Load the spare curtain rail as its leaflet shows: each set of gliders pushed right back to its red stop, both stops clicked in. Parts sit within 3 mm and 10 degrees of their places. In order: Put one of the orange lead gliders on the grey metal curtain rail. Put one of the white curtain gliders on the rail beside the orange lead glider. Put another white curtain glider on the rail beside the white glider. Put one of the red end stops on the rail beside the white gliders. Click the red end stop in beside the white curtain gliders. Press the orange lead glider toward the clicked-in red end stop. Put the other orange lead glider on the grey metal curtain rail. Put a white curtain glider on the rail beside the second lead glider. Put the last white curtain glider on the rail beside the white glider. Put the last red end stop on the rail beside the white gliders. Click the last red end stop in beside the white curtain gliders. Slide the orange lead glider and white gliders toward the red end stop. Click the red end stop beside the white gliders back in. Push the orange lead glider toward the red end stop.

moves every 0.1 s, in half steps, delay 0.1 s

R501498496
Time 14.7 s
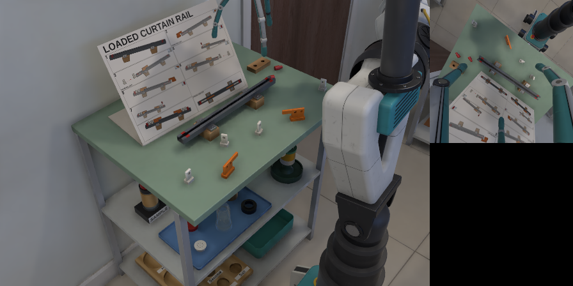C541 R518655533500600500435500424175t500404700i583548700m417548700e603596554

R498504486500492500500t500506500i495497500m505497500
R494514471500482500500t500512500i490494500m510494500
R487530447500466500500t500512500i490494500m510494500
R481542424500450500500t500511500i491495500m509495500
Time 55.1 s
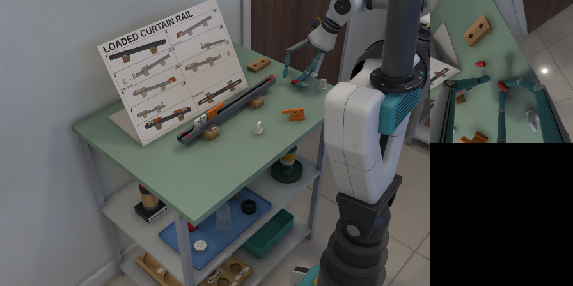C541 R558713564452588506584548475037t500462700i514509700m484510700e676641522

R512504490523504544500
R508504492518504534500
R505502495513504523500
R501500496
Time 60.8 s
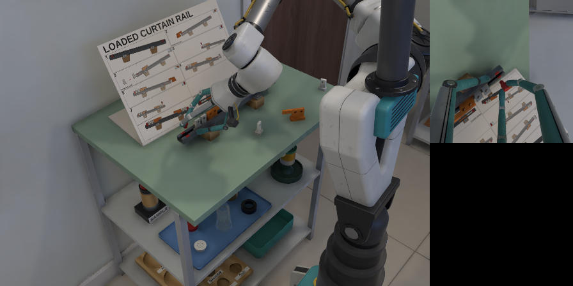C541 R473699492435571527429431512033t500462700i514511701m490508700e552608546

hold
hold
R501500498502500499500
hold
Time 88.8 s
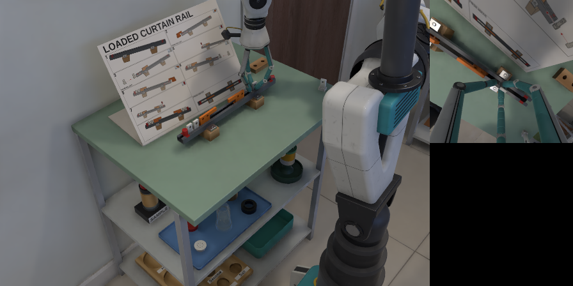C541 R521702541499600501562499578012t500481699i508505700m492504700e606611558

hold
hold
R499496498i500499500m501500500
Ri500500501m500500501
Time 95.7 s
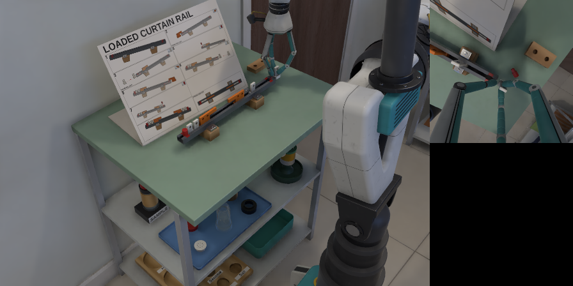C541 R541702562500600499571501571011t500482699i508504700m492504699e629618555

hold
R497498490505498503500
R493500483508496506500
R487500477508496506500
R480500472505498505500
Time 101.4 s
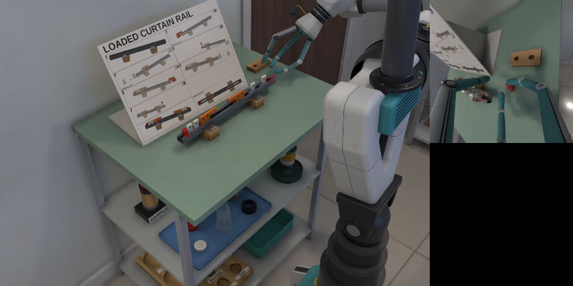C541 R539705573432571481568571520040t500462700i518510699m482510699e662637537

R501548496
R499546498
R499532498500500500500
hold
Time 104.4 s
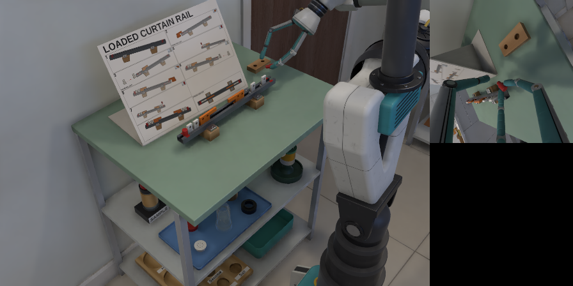C541 R538699569437572472574545450031t500462700i512506700m488506700e659635540

R494482479429566462500
R494488479429564462500
R494492479431564461500
R495494481432564459500
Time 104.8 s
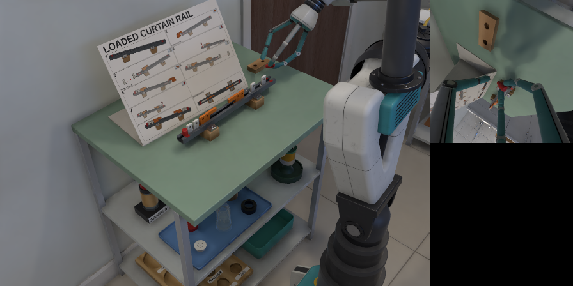C541 R538697565440572465554504416031t500462700i512506700m488506700e656634542

R497496480432566457500
R496496478434566456500
R496498478433566454500
R494498479435564454500
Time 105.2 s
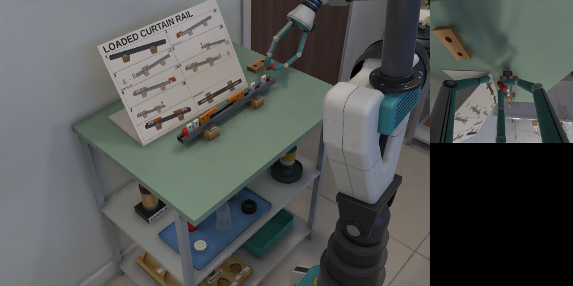C541 R537697562444572459516461409031t500462700i512506700m488506700e653634544

R494498479437564451500
R494496479438564449500
R495498481440562450500
R497506482448552456500
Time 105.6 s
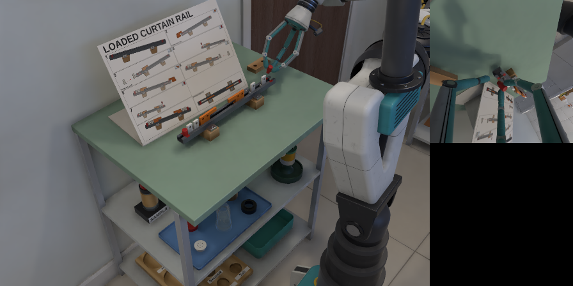C541 R537697559448571453472434430031t500462700i512506700m488506700e650633546

R496516487462540467500
R499516490478524479500
hold
hold
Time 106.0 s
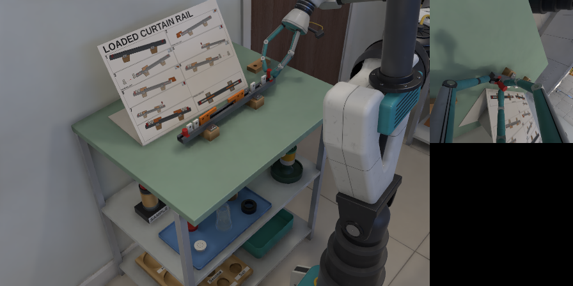C541 R536699557450571450451429449031t500462700i512506700m488506700e648634547

hold
hold
R499496498500500500500
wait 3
R498500494497502497500e493492506
R496502493496502493500
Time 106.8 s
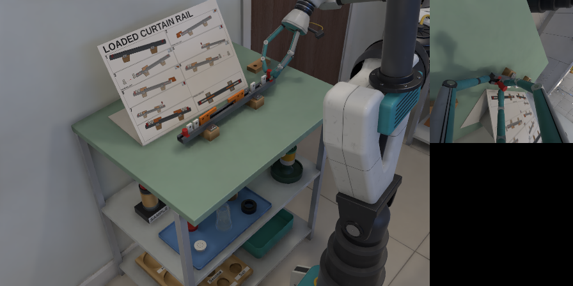C541 R536699557450571450450429450031t500462700i512506700m488506700e648633547

R496506495496502493500
R499510496
R501516496
R501516496
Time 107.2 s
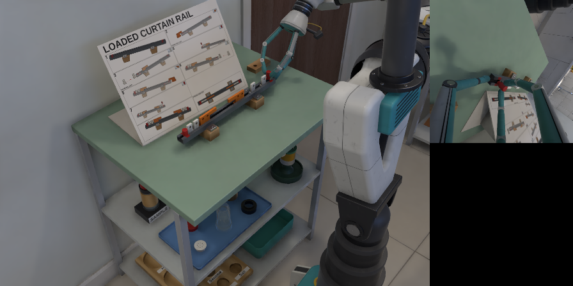C541 R536701557452571449447430452031t500462700i512506700m488506700e647633548

R499512496
hold
hold
R501498498
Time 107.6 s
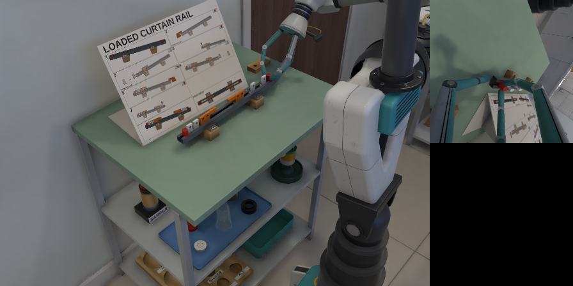C541 R536703557452571448447430452031t500462700i512506700m488506700e646633548

hold
hold
hold
Ri504503500m496503500
Ri503502499m497502499
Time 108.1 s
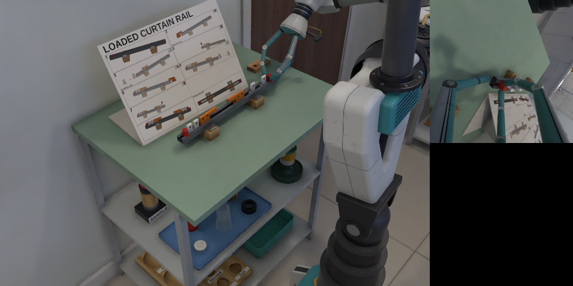C541 R536703557452571449447430452032t500462700i513506700m487507700e646633548

Ri503502499m497502499
Ri505502500m495502500
Ri506504500m494503500
Rm495503500
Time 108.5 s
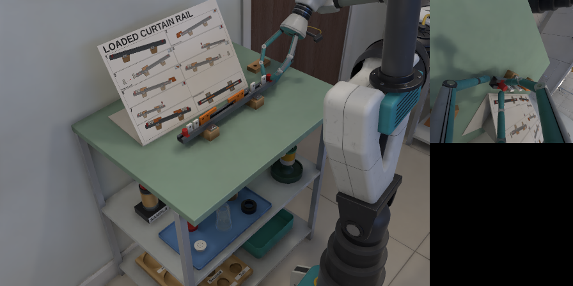C541 R536703557452571449447430452040t500462700i519509699m482510699e646633548

hold
hold
hold
R498494494508500492500t500506500i500501500
R495492491518498483500t500511500
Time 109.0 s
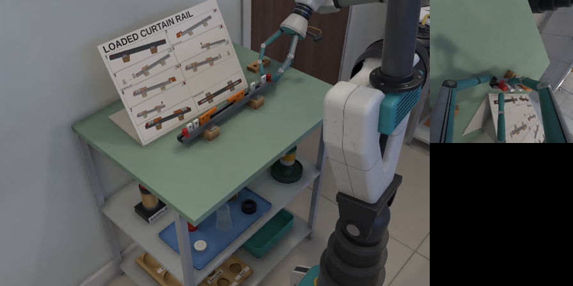C541 R536703557453572449447431452044t500463700i521512699m479512699e646633548

R490488488528498474500t500512500
R488486487535498469500t500502499i495497499m505498499
R490486486538500466500t500501500i500500501m500501500
R490486486540500466500t500502500i501500500
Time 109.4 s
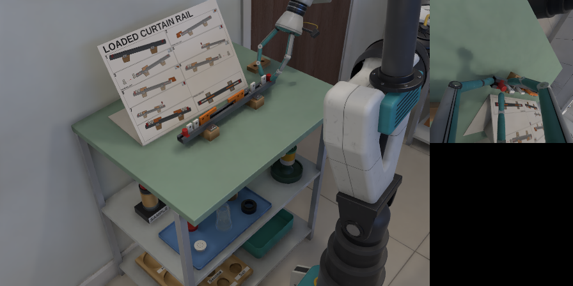C541 R536703556465586462438449441035t500472699i518511699m482511699e643630550

R490486486540500466500
R488488487540498464500
R488490487538498464500e432456525
R488490487538500464500
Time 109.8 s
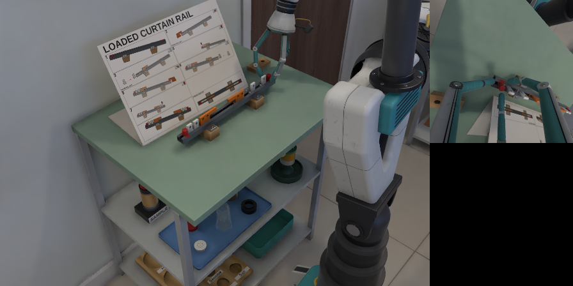C541 R535702555483597482431476432036t500476699i521512699m479512699e634624554

R490490488535500469500
R493492490528500475500
R496494493518500483500
hold
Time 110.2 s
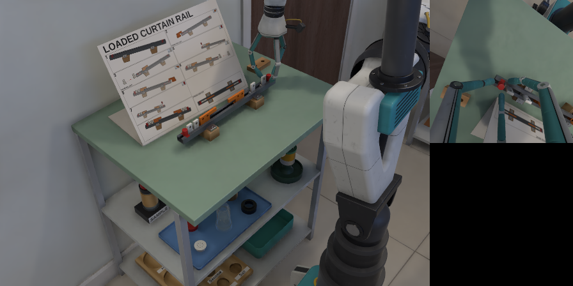C541 R535701555498600499429498430036t500476699i521512699m479512699e624618556

hold
hold
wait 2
Rt500505500i496498500m503497500
hold
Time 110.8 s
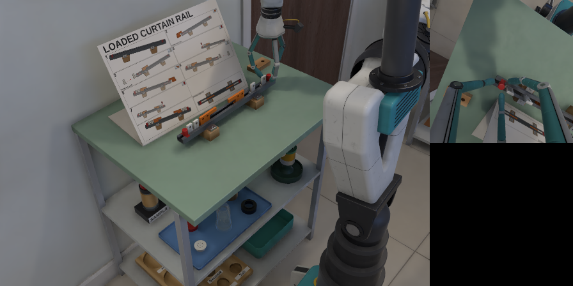C541 R535701555500600500429500430036t500476699i521512699m479512699e623617557

Rt500505500m504498500
Rt500505500i496498500m504498500
Rt500505500m504498500
Rt500505500i496498500m504498500
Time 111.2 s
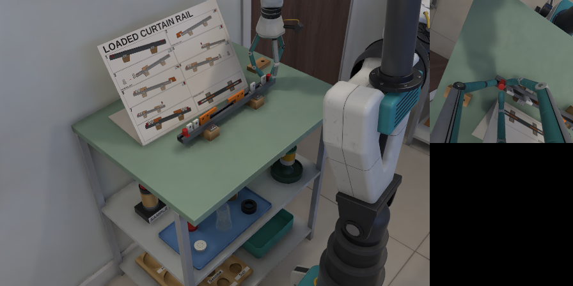C541 R535701555500600500429500430023t500483699i516509699m484509699e623618557

Rt500505500i496498500m504498500
Rt500505500m504498500
Rt500505500i497498500m503498500
Rt500499500i496498500m499500500
